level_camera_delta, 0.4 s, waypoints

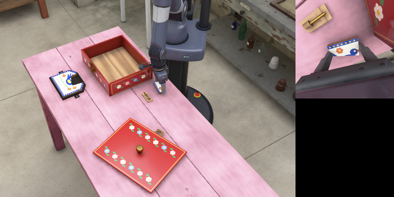R 53 1339 1395, 8 100 2, -33 1 94, 78. Base. Camera 1363, -1 72 70, 100 1 0

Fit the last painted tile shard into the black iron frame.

R467380509473547507490 B500500500
